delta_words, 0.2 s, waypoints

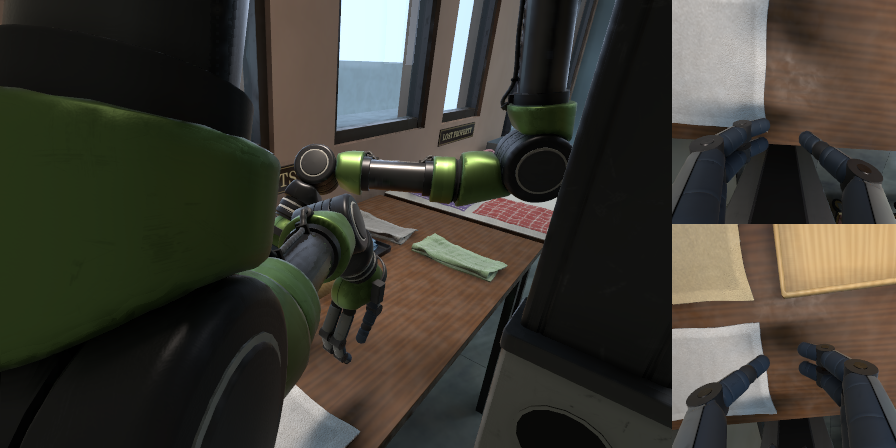R -78 404 589, -3 100 2, 68 0 73, 30, tips 0 -24 145, 12 23 146, -12 23 147. L 41 414 466, -3 100 2, 68 1 73, 32, tips 0 25 145, 12 -24 147, -12 -24 147. Base. Camera 546, 2 41 91, 100 -4 0

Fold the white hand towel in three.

R right 0 open 1t500500500i500500500m500500500 L right 0 tipaway 0 open 1t500500500i500500500m500500500 B500509500
